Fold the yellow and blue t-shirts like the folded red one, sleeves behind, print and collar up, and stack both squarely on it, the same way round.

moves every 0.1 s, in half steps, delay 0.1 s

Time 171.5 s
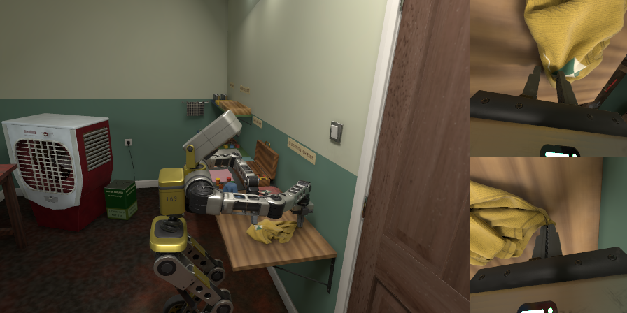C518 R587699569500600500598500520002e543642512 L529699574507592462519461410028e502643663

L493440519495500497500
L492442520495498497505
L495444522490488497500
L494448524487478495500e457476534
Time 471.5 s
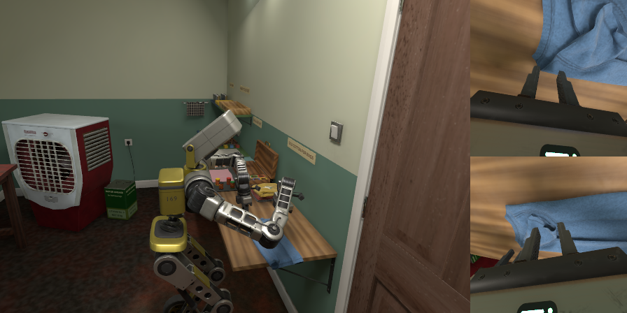C518 R557684563491597523535525410031e537657484 L519697586510600497526495403031e505642659

R488524579470510498500e524452602 L499504502
R489526573469510500500e511464609 L499506502
R487526565473510500500e502466600 L500508500
R488526557478508500500e493472587 L500508500
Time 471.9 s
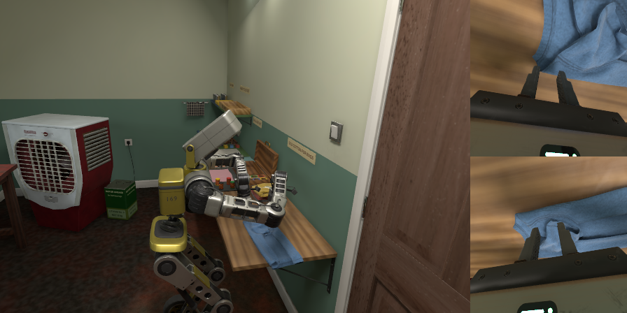C518 R555690580492600501528503404031e542649508 L519698586510599497526495404031e505642660

R490530549487504500500 L500508500
R490536545 L499512502
R492536537 L500512500
R495532527 L500510500
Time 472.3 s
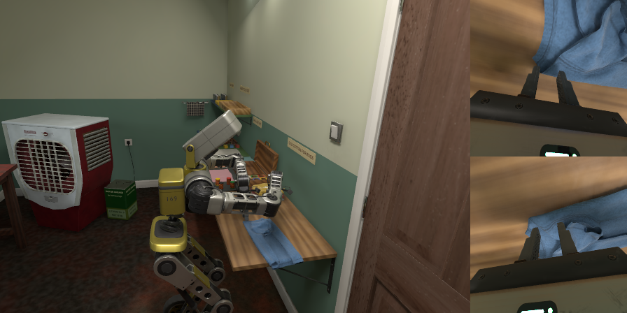C518 R552698591492599492525494403031e539647525 L519701587510599497526495404031e505644660

R497526519 L500508500
R497518510 L500506500
R499508506
hold
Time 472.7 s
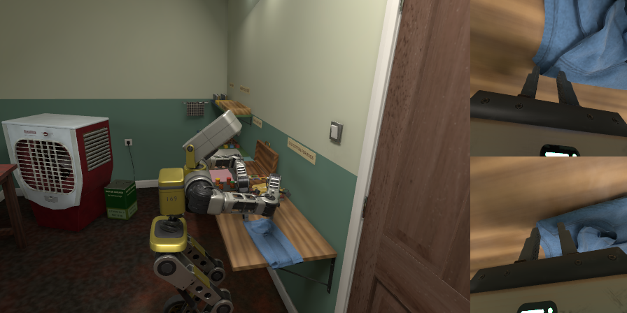C518 R552702594492599493525495403031e538648528 L519702587510600497526495404031e504645660

R500500500
hold
R500504500 L500502500
R498520504 L500516500
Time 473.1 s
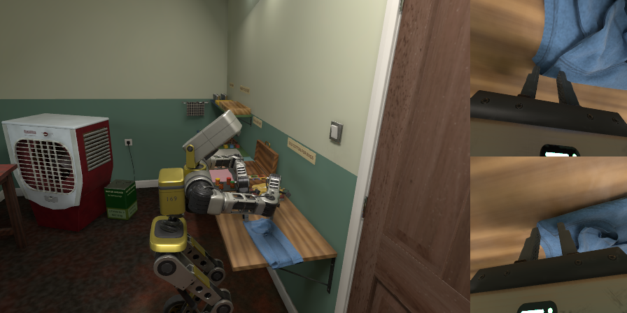C518 R552702594492599493526495403031e538648528 L519702587510599497526495404031e504645660

R497534505 L501530503
R498532504 L501526503
R499520502 L500514500
R498514499 L501508498
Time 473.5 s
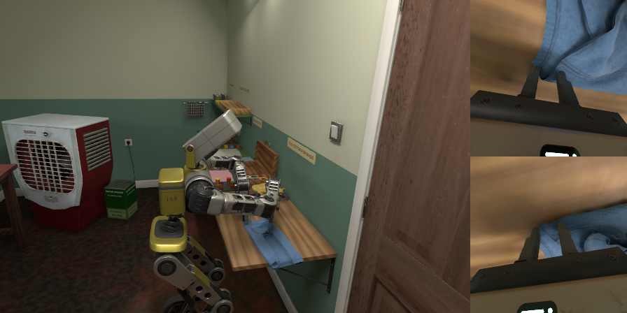C518 R551707595492599493526495403032e537651529 L519707587510599497526495404031e504647660

R498518499 L500506500
R498520499 L500506500
hold
R498516499 L502506501
R498516499501500503492 L502508501502500501494
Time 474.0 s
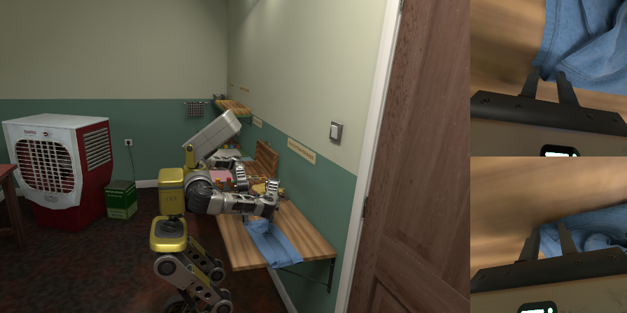C518 R551707595493599492526494403032e536651529 L519707587510599497526495404031e504647660

R499514497 L501506498
R500514496502500501490 L502506496500500500490
R500514496502500501496 L501506498
R501514494501500503490 L501508498501500503492
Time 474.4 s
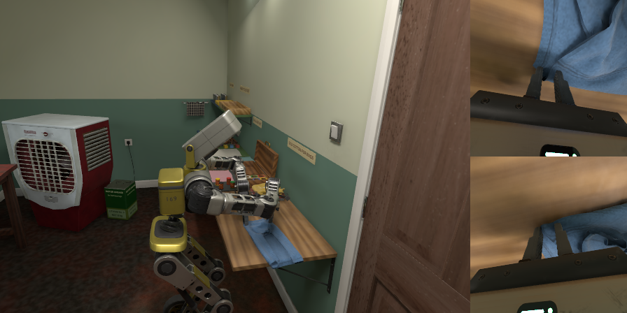C518 R551707594494600493526495404021e537651529 L519707586510599497526494403021e504647659

R501514494 L502508496
R500514496500500500496 L502508496502500501496
R501514494 L502508496
R501514494501502503496 L502506496500500500496
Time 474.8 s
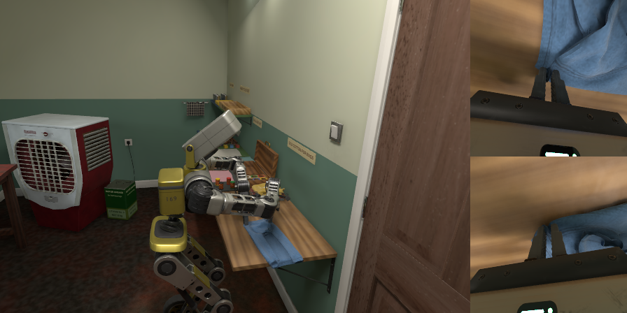C518 R552707593494600493526494404010e537651528 L519707585510599497525495403011e505648658

R500514491501502503500 L501508494
R500516491 L501508494
R501516489 L500506496
L500506496
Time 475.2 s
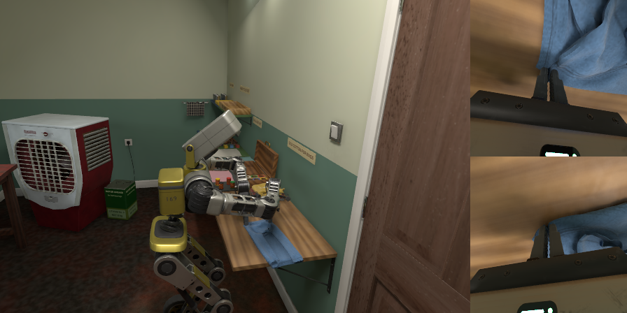C518 R552707593493600494526496403005e537651526 L520707584510599497525495403006e505648657

R502516492499500502490 L502508496
hold
L500506500
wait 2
R500510496 L499502502
R500504500497502501500 L499494506
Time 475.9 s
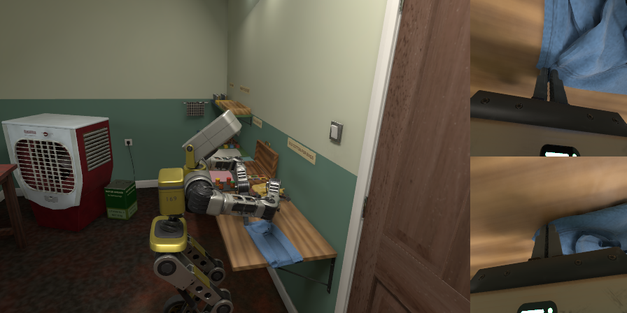C518 R552707592493600494526496404003e538651526 L520707584510599497525495403006e506648657

R498492508 L496484512501500503490
R497478514 L496474516
R497464519498500499500 L495464518
R497458519 L494458520
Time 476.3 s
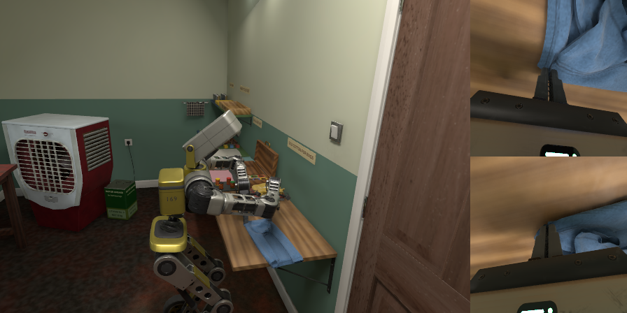C518 R551705594492599493525495403003e537650528 L519704586509600497525495403004e505646659

R494454520 L496456521
R497454519502500501500 L497456519502498501500
R496454521 L495456518504498502500
R497454519504500502500 L495456518504500502500
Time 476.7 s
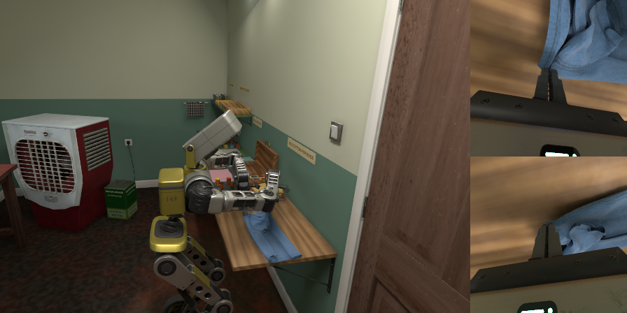C518 R551695598492599492525495403003e537644532 L518694590509600498526495403004e503640663

R498452517 L496454516504500502500
R497452514504500500500 L497454514505500503500
R499452511506500501500 L498454512
R499454506506500501500e505464498 L501454507504500500500
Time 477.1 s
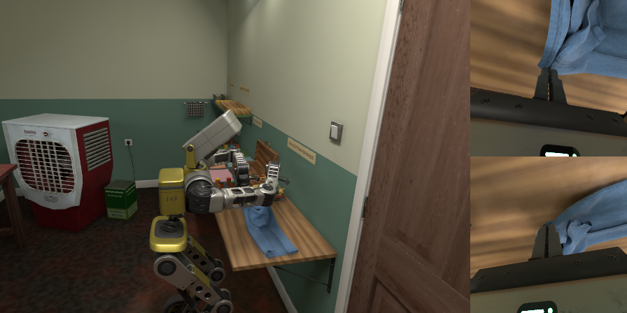C518 R550685602492600495525497403003e536639535 L517684593508600501526499403004e502634664

R500452504505500503500 L501454503506500501500
R501452503508500502500 L499454502506500501500
R502452501508500502500 L499452502505500503500
R502452501508500502500e504470488 L500454500505500503500e505456491
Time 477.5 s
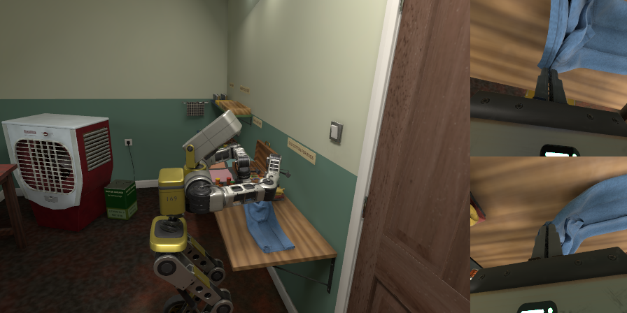C518 R550675603490600500525502403003e537632534 L517674595507600504526502403004e503628663

R502456501508500502500e504466488 L503458499506500501500e502444488
R503464499506500501500e503472490 L503464499e499458493
R501472498505500503500 L503474499502500501500e500480496
R501480498 L502482501502500501500e501486494
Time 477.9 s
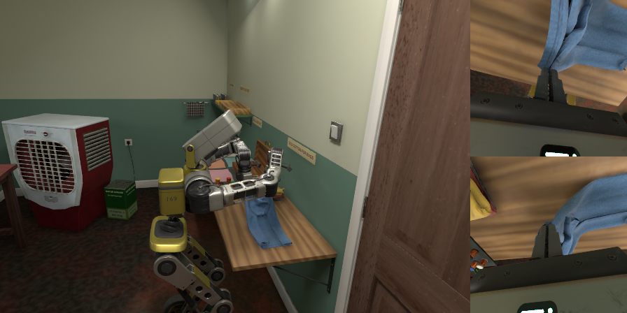C518 R550664603489599506525508404003e538625531 L518664595507599508526506404004e503618661

L500492500
R500498500
L500500500
hold
hold
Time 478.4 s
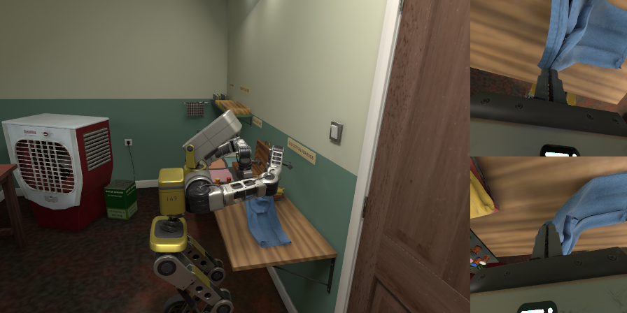C518 R550662602488599506525509404003e538625531 L518662595506599509526507404004e503617660

hold
R505498496503500499500 L504498493502500501500
R508496488504500500500 L507496486e509482482
R514494478506500501500 L512494477504500502500e511468474
R517492471508500502500 L516494472506500501500e518472464
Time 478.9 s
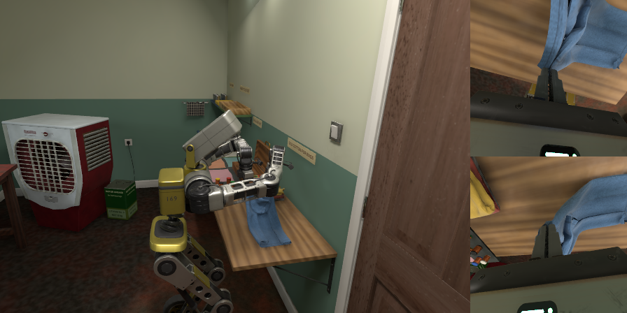C518 R552662601488599508525511404003e539625529 L519662593506599510526508404004e504615659

R521492464508500502500 L520494465506500501500e526482455
R521494459510500503500 L521494459506500501500e528484449
R521496459510500503500 L519496458506500501500e523476447
R519496458510500503500 L519498458506500501500e517468446
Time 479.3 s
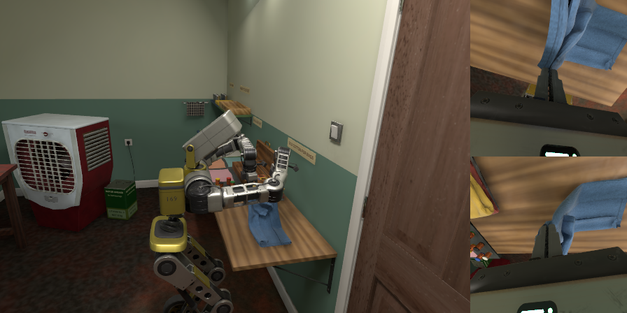C518 R556660593487598515525518405003e542627520 L523660585504599515526513404004e509610649

R516498461510500503500 L516498461506500501500e516476447
R515502463512500502500 L515500463506500501500e518488448
R515510463511500501500 L512510463506500501500
R513518462508500502500 L510520463506500501500
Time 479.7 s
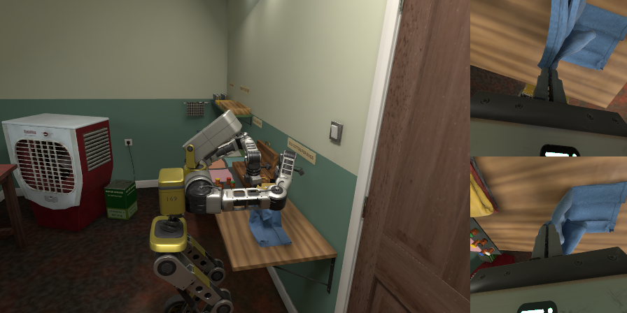C518 R559660584486596523525526407003e544630509 L527660576503598520525518405004e513606638

R511528465507500504500 L509528464506500501500
R509534466509500505500 L509534466505500503500
R509538466510500503500 L508538468504500502500
R510538467510500503500 L510540467504500500500
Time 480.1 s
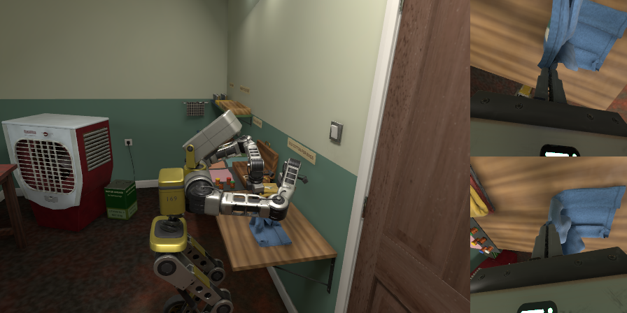C518 R562667577483594529524532408003e544635499 L529667569502597524525523406004e517608628

R510538467508500502500 L510538467504500500500
R510536467508500502500 L509536466504500500500
R510536467506500501500 L509534466504500502500
R509534466506500501500 L508534468
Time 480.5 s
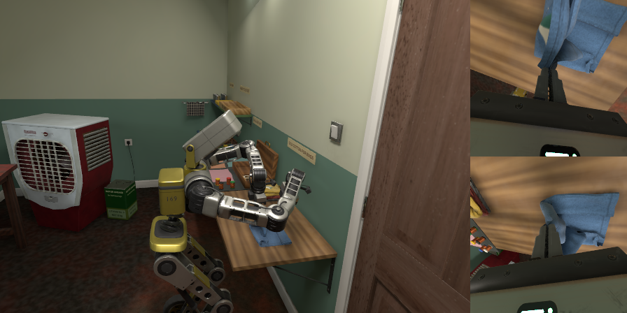C518 R564676569482592535524539411003e541643488 L531676561501596528525527407004e520613616

R509534466506500501500 L508534468502500501500
R510534467 L508534468
R509534469504500502500 L509534466503500499500
R509536469505500503500 L509534469
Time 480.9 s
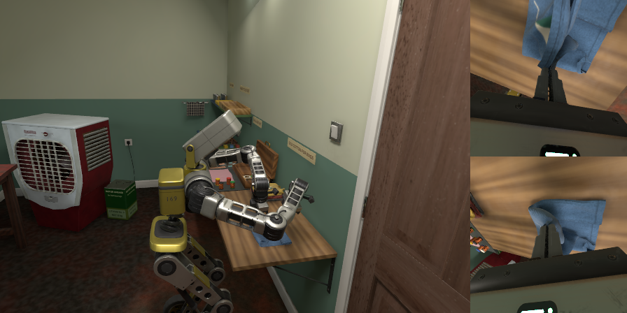C518 R566682562481591538523542412003e539647482 L532682554501596529525528407004e521617610

R508532472506500501500 L508532472
R506526476504500500500 L507528477
R505518482 L504520484502500501500
R504514488502500501500 L502512488
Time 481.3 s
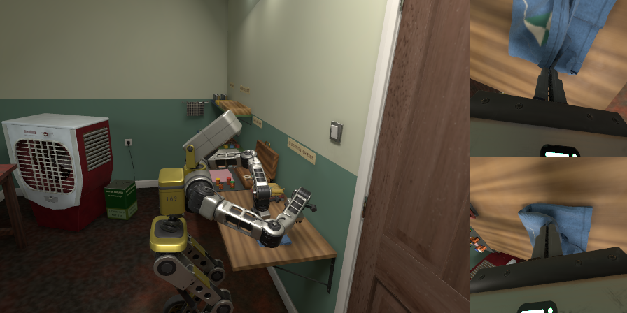C518 R567689557480589541523545414003e536650477 L534689549501595530525529408004e521621603

L501506494
hold
hold
hold
R501502494 L502502496
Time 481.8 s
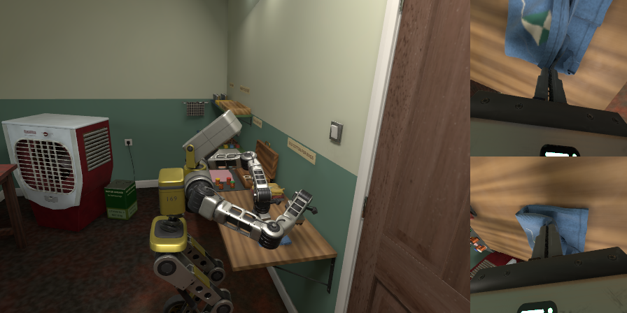C518 R568690556480589542523545414003e536651476 L534690548501595530525529408004e521622600

R501506489503502499500 L502506492500502500500
R502510483504504500500 L502510488502504501500
R504512479504504500500 L504514484503504499500
R505518478505504503500 L503520481503504499500
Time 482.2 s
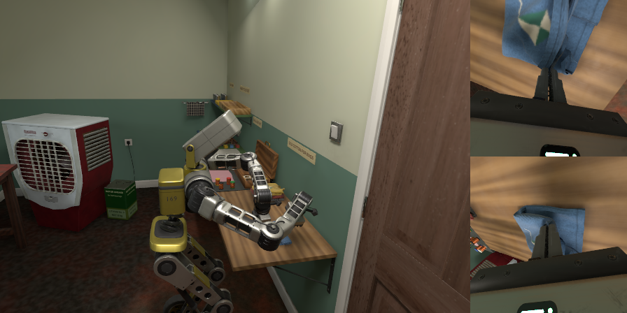C518 R568691554481588543522547414003e535652473 L535691546501595531523530407004e521623598

R503524477505504503500 L503524481
R504528479 L502528483500504500500
R503530486 L502530488
R503530490 L500528491
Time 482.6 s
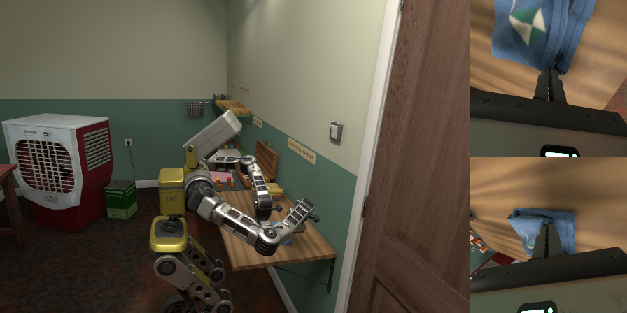C518 R569696549481586546519550415003e532654469 L535696542502595532521531407004e520627593

R501528494 L501524494
R501522498 L499518497
R501516498 L498512499e502518501
R500508500 L500506500
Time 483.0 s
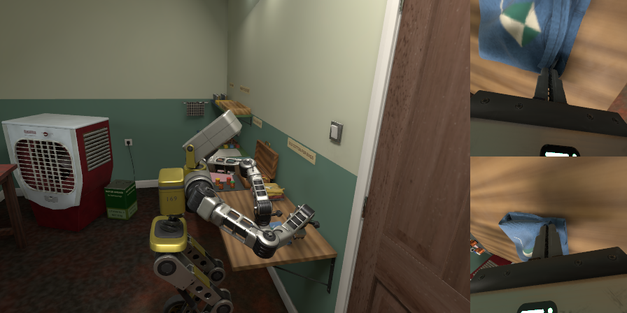C518 R569702547481586546519550415003e531656469 L536702541502595532521531407004e520631591

L500504500
hold
hold
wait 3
R500502500500500500514 L500500500500500500508
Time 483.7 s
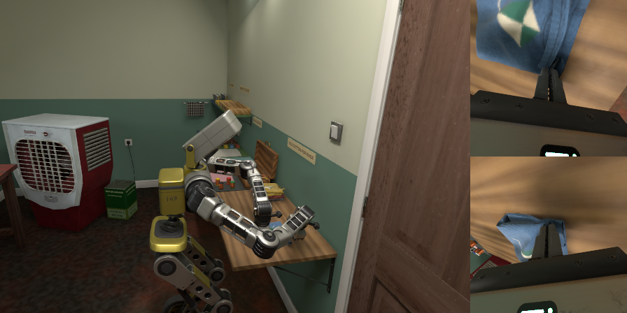C518 R569703547481587546519550415003e531657469 L535702541502595532521531407004e520632592

R500502500500500500507 L500500500497500501515
R500502500498500499500 L500502500496498500504
R503502499496500498495 L501502498496498500491
R501502498496500498504 L499502497494500499500
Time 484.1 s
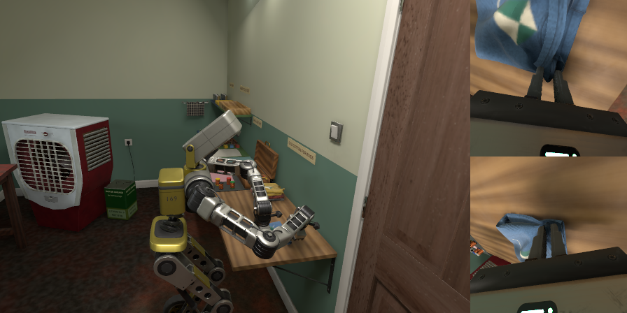C518 R569703547481587545519549415009e531656469 L535702541502595530521529407009e520632593

R502502496494500499500 L500502496490500497504
R502500492491500500500 L502502492486500497500
R504500488489500499500 L504502488484500496500
R504502484488500496500 L504502484484500496500
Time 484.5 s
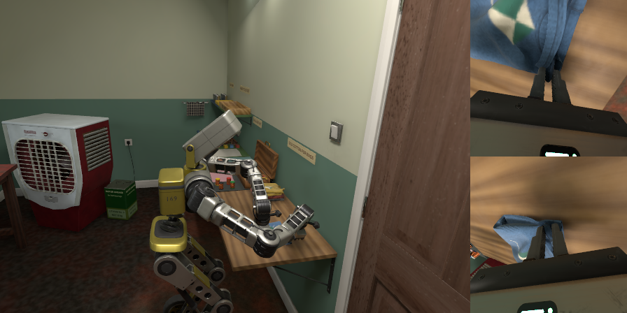C518 R569703547481589542520545413013e531656470 L536703540504597523522522405013e521632595

R503502481488500496500 L503502481484500496500
R503502481488502496500 L503502481483500498500
R505502482488500498500 L505502482483500498500
R505502482488500498500 L505502482484500496500
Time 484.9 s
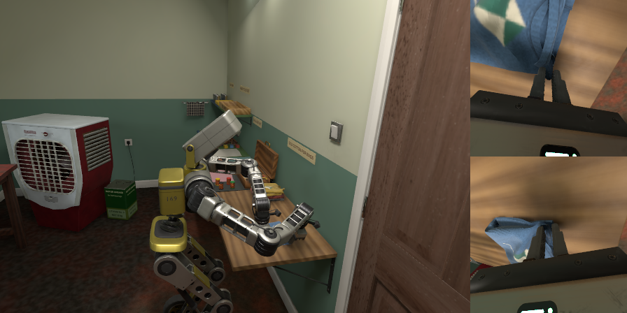C518 R570704543484593534520537409013e532654469 L536703536506599511522510403013e522632599

R505502482488500496500 L503502481484500496500
R503502481488500496500 L504504479482500495500
R502502483488500498500 L506504480482500495500
R504502484488500498500 L504502484484500496500
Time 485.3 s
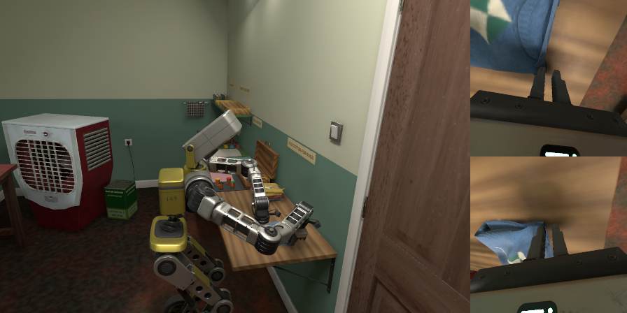C518 R571704539486596526521528406013e532652469 L537704532509600499522497403013e522634602

R505500482489500499500 L503498486484500496500
R503488481490500497500 L502488488486500497500
R503472481490500497500 L503474490489500499500
R503458481492500498500 L504460493492500498500
